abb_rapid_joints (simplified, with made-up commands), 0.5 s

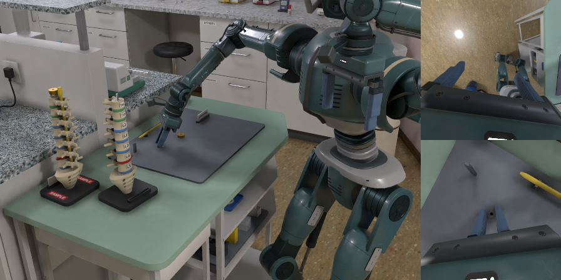R joints 81 92 -118 95 -108 30 28, 382 -562 825, 42 -9 -90, -22 -98 0, 20. L joints -2 124 32 107 -47 104 -147, 323 334 1261, 0 0 -100, 0 -100 0, 110. Torso joints 428. Base. Camera 954 999 1639, -40 -80 -44, -89 46 -2
T_ROB_R: MoveAbsJ [81.3,92.2,-118.1,95.1,-107.6,29.7,27.6], v10, fine, tool0;
T_ROB_R: g_MoveTo 20.1;
T_ROB_L: MoveAbsJ [-1.8,124.2,32.4,107.0,-47.3,103.5,-147.0], v10, fine, tool0;
T_ROB_L: g_MoveTo 110.0;
Set_torso [428.5];
Set_base [0.0,0.0,0.0];

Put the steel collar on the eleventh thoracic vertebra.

T_ROB_R: MoveAbsJ [84.2,95.9,-111.7,100.3,-105.4,38.9,22.8], v100, fine, tool0;
T_ROB_R: g_MoveTo 18.3;
Set_base [0.0,-0.1,0.0];
